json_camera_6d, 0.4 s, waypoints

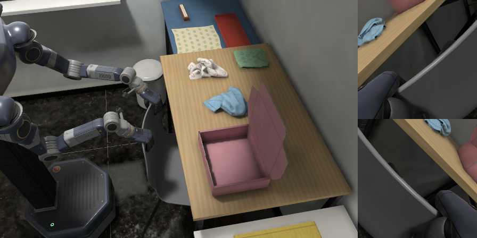R -153 125 1478, 9 68 72, 99 -16 3, 5, tips 12 28 125, 20 49 124, 4 46 120, -12 44 119, -27 49 109. L -126 -34 1628, 10 72 69, -94 -16 31, 3, tips 19 -32 125, 20 -50 124, 5 -51 123, -13 -50 122, -27 -52 109. Base. Camera 1996, -1 -63 -78
{"right": {"position": [-0.153, 0.125, 1.478], "rotation": [-0.134, -0.711, 0.690, 0.987, -0.161, 0.025], "gripper": 0.005, "thumb": [0.012, 0.028, 0.125], "index": [0.020, 0.049, 0.124], "middle": [0.004, 0.046, 0.120], "ring": [-0.012, 0.044, 0.119], "little": [-0.027, 0.049, 0.109]}, "left": {"position": [-0.126, -0.034, 1.628], "rotation": [-0.332, 0.675, -0.659, -0.938, -0.162, 0.306], "gripper": 0.003, "thumb": [0.019, -0.032, 0.125], "index": [0.020, -0.050, 0.124], "middle": [0.005, -0.051, 0.123], "ring": [-0.013, -0.050, 0.122], "little": [-0.027, -0.052, 0.109]}, "base": [0.000, 0.000, 0.000]}

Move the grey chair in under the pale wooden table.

{"right": {"position": [-0.152, 0.135, 1.466], "rotation": [-0.168, -0.712, 0.682, 0.981, -0.187, 0.048], "gripper": 0.000, "thumb": [0.014, 0.074, 0.104], "index": [0.019, 0.028, 0.111], "middle": [0.005, 0.037, 0.114], "ring": [-0.011, 0.041, 0.117], "little": [-0.027, 0.049, 0.109]}, "left": {"position": [-0.133, -0.021, 1.622], "rotation": [-0.289, 0.683, -0.671, -0.953, -0.138, 0.270], "gripper": 0.000, "thumb": [0.022, -0.077, 0.101], "index": [0.020, -0.032, 0.114], "middle": [0.005, -0.044, 0.119], "ring": [-0.012, -0.045, 0.119], "little": [-0.027, -0.050, 0.109]}, "base": [0.000, 0.000, 0.000]}
